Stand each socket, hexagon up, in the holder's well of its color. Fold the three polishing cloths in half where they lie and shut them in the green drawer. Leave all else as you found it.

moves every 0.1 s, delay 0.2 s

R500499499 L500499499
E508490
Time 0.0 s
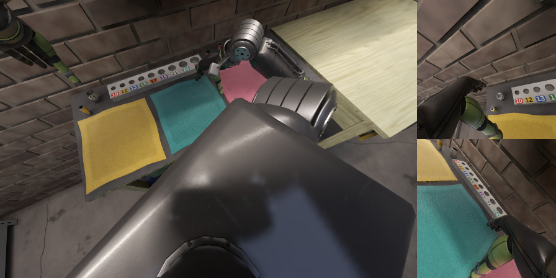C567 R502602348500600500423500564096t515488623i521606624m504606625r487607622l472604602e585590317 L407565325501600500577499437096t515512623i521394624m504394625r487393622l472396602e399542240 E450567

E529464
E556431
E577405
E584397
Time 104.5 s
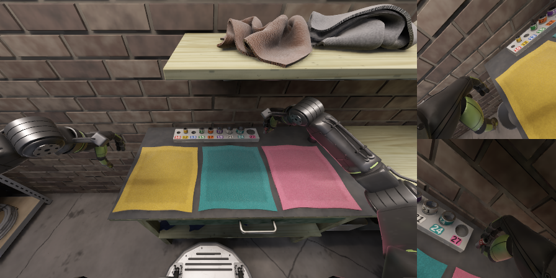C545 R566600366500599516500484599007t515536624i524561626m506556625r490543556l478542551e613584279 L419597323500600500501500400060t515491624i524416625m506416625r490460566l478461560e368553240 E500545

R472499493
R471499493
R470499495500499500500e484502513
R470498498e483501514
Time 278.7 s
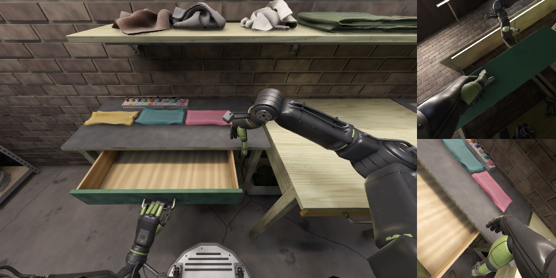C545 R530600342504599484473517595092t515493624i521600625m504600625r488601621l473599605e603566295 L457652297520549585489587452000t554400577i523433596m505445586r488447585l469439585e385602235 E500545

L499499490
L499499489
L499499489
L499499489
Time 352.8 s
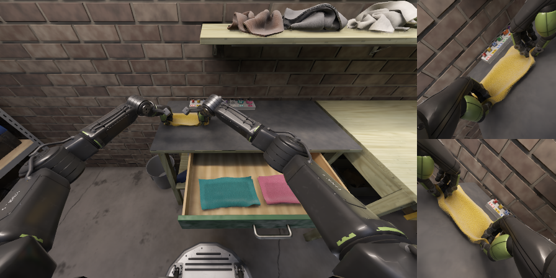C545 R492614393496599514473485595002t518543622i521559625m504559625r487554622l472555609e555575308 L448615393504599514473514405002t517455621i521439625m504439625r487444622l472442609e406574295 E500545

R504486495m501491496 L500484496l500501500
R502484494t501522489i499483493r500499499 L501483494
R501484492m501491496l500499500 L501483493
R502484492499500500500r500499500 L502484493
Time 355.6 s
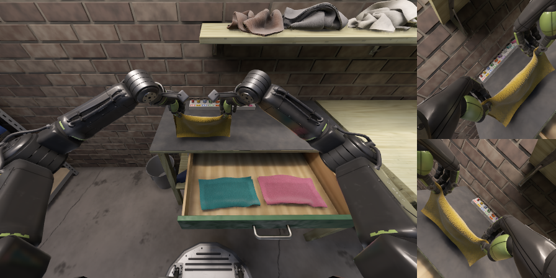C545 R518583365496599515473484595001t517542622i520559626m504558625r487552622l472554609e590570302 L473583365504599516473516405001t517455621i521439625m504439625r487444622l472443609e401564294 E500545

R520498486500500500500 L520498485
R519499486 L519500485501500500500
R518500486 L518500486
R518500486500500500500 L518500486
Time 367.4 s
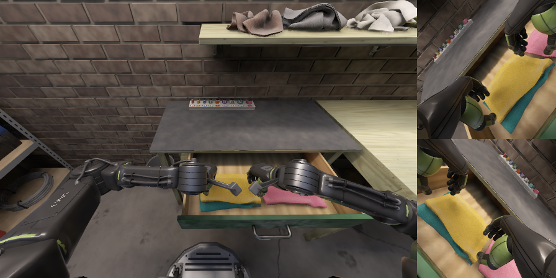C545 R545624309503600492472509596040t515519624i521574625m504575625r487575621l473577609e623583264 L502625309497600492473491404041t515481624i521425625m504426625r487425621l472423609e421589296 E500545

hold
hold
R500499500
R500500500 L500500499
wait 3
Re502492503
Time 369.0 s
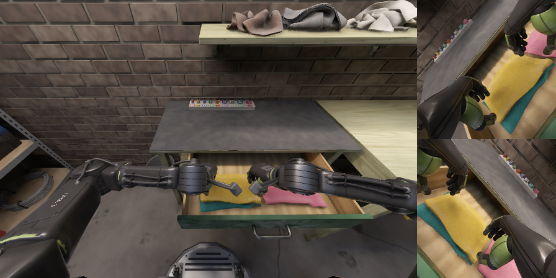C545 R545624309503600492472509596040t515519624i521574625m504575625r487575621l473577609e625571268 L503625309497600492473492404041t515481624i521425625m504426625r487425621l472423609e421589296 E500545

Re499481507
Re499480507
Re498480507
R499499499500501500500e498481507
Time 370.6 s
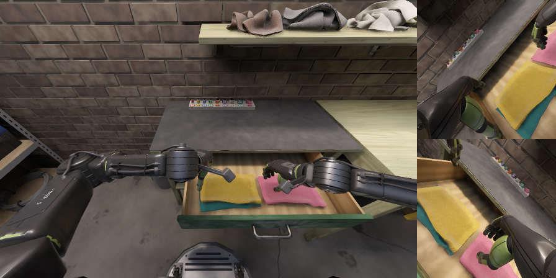C545 R564622313500600499467501594040t515519624i521574625m504575625r487575621l473577609e634553250 L497610316500600501472501404096t515512623i521395624m504394625r487393621l472397603e415582298 E500545

R519495494508499502500 L481488514502500499500
R519495490509499503500 L481488514502500499500
R520495489510499504500 L481489514502500500500
R520496489510500504500e495509451 L483490513502500500500
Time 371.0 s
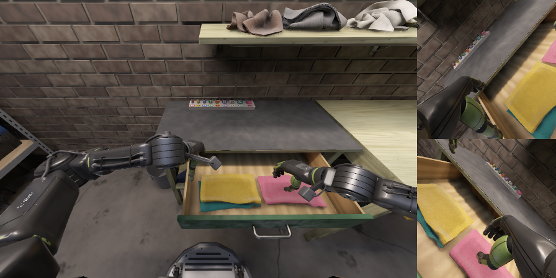C545 R572621313497600508465491593040t515519624i521574625m504575625r487575621l473577609e636555238 L490606322502600503472503404096t515512623i521395624m504394625r487393621l472397603e409579295 E500545

R521496490511500504500 L484489512502500499500
R521495490511499504500 L484490511502500499500
R523496489511499504500 L485491511
R522495489511499504500 L486492510501500500500
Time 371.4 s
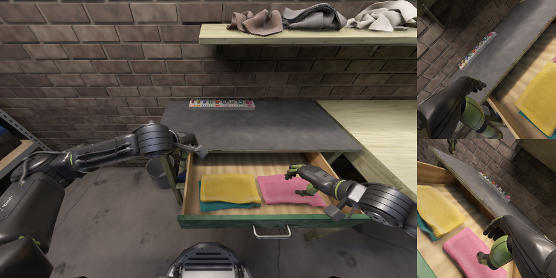C545 R581619309490597524465474590040t515519624i521574625m504575625r487575621l473577609e634558216 L483601328502600506472506404096t515512623i521395624m504394625r487393621l472397603e402576292 E500545

R521495489510499504500 L488493509501500500500
R519496489510500504500 L490494508
R513497483511501504500e494474491 L494497505501500500500
R507497476512501504500e491482485 L498499501e497496499
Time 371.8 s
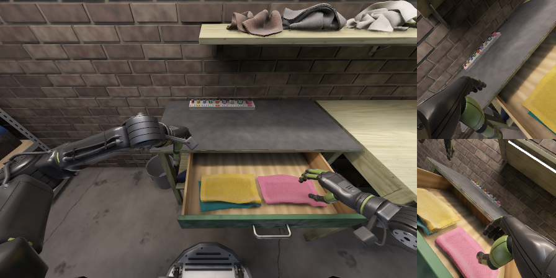C545 R591618305484591538466459584040t515519624i521574625m504575625r487575621l473577609e631550204 L478598333502600508472508404096t515512623i521395624m504394625r487393621l472397603e397574290 E500545

R504497472512502504500e490489483
R503498472512502504500
R504498474511501504500
R504498474511501504500
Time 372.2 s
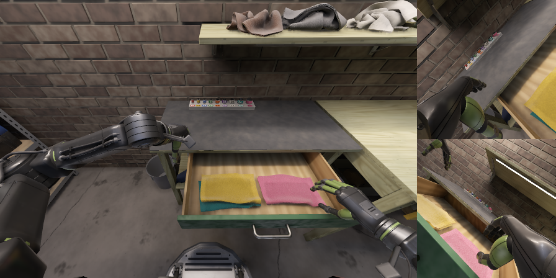C545 R594616293479580556471440575040t515519624i521574625m504575625r487575621l473577609e626540197 L477597333502600508472509404096t515512623i521395624m504394625r487393621l472397603e396572289 E500545

R503499475511501504500
R501501475510502504500
R496507475509503504500
R491511477509504503500e503514501
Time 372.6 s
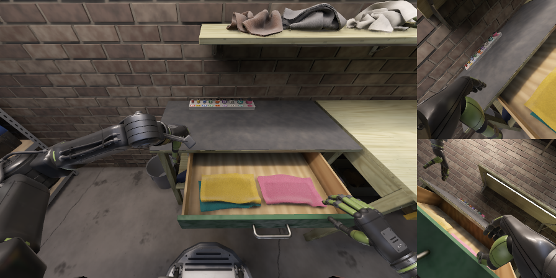C545 R596616283476570567476428566040t515519624i521574625m504575625r487575621l473577609e624539194 L477597333502600508472509404096t515512623i521395624m504394625r487393621l472397603e396572289 E500545

R491511481508504502500e522504541
R494511484505504501500e532502573
R494514486504504501500e528516580
R492517489504505501500e518534571
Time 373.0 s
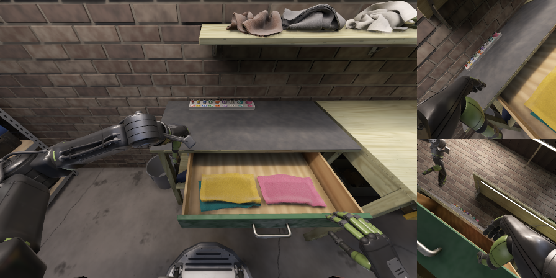C545 R593619274477559577483420557040t515519624i521574625m504575625r487575621l473577609e628543199 L477597333502600508472509404096t515512623i521395624m504394625r487393621l472397603e396572290 E500545

R490520492504505501500
R489522494504504500500
R488522497504503500500e495548536
R489522498503503500500e492543524
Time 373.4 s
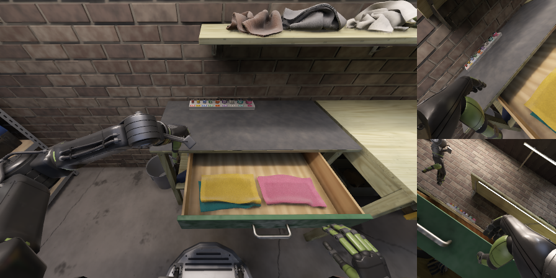C545 R590627269481554582488416552040t515519624i521574625m504575625r487575621l473577609e636555229 L477598333502600508472509404096t515512623i521395624m504394625r487393621l472397603e396572289 E500545

R490520499502504500500e491536514
R492519503501503500500e492527507
R493519506500502500500e494520503
R494518506500502500500e494518501
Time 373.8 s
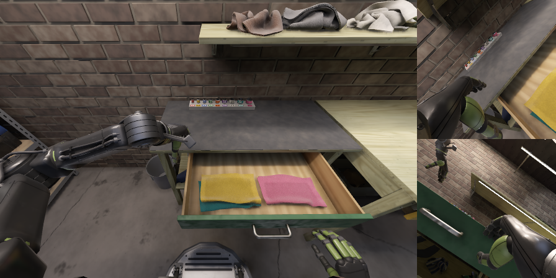C545 R586636268485550586492413549040t515519624i521574625m504575625r487575621l473577609e633573241 L477597333502600508472509404096t515512623i521395624m504394625r487393621l472397603e396572289 E500545

R495515505e495514499
R497508503
R499502501
hold
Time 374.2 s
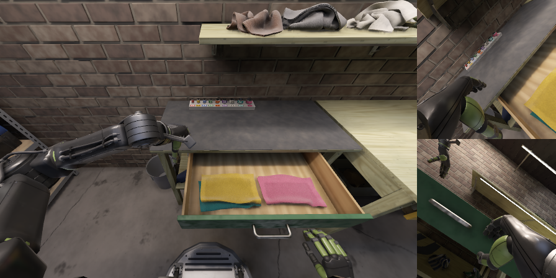C545 R584644271487549586493413549040t515519624i521574625m504575625r487575621l473577609e630582241 L477597333502600508472509404096t515512623i521395624m504394625r487393621l472397603e396572289 E500545

hold
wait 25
R499499504
R500499508
R500499509e502496497
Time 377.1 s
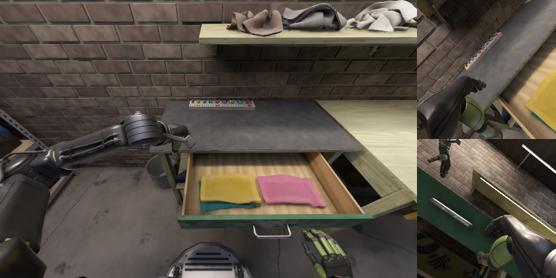C545 R584644271487550586493413549040t515519624i521574625m504575625r487575621l473577609e630582241 L477598333502600508472509404096t515512623i521395624m504394625r487393621l472397603e396572289 E500545

R499499509e502496495
R499499509e502496497
R499499509e501497499
R499500511m500501501e501498499
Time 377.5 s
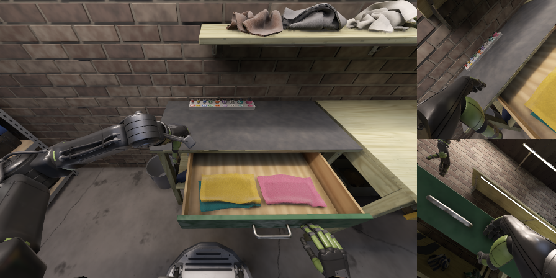C545 R584644275487550586493413549040t515519624i521574625m504574625r487575621l473577609e631580240 L477597333502600508472509404096t515512623i521395624m504394625r487393621l472397603e396572289 E500545

R500500515e501497499
R500500519i500502500m500503502
R500500521m500504502
R500501523r500502501
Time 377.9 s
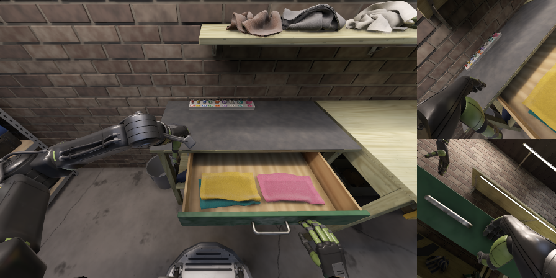C545 R584644279487549586493413549038t515519624i521573625m504572624r488574621l473577609e631580240 L477597333502600508472509404096t515512623i521395624m504394625r487393621l472397603e396572289 E500545

R500501525i500503500m499505502
R500500526i500503501m499506503r500502501
R499500527r500502501
R500500528m499506502
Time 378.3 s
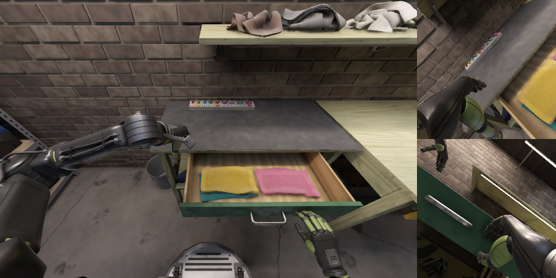C545 R584644287488549586493413549039t515519624i521574625m504572624r488574621l473577609e631579241 L477598333502600508472509404096t515512623i521395624m504394625r487393621l472397603e396572289 E500545

R500500528499500501500m499506502r499502500
R500500528i500502500m499507501
R500500528
R500500528
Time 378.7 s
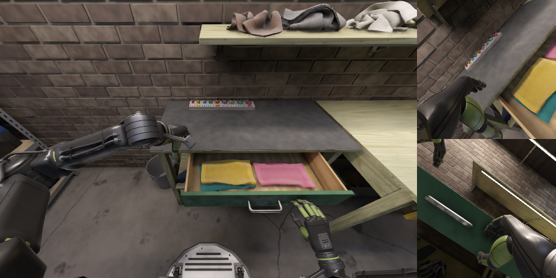C545 R584644297487550586493413549039t515519624i521575626m504573625r487575622l473577609e631578243 L477598333502600508472509404096t515512623i521395624m504394625r487393621l472397603e396572289 E500545

R500500528m499507502
R500499528i500501500r500501500
R500499528
R501499528r501501500e498501511
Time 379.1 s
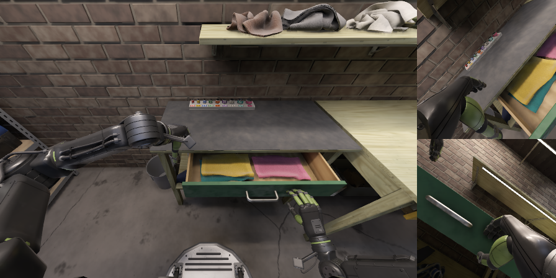C545 R584644307487550586493413549040t515519624i521575625m504574625r487576622l473577609e631578245 L477598333502600508472509404096t515512623i521395624m504394625r487393621l472397603e396572289 E500545

R501499528m499507502
R501499527
R500500527m499508502
R501500527i500500501r500500501
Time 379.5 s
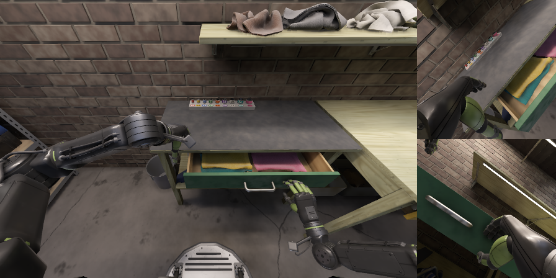C545 R584644318487550586493413549040t515519624i521575625m504573625r488576621l473577609e630578249 L477597333502600508472509404096t515512623i521395624m504394625r487393621l472397603e396572289 E500545

R501499526
R501499524
R501499522
R501499520i500500499
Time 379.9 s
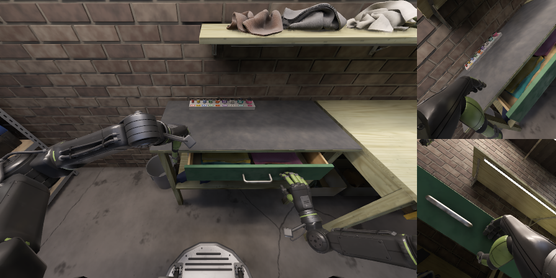C545 R584644327487550586493413549040t515519624i521574626m504574625r488575622l473577609e629580252 L477597333502600508472509404096t515512623i521395624m504394625r487393621l472397603e396572289 E500545

R501499519m499508502r499500500
R501499517r499500499
R501499514
R501499512
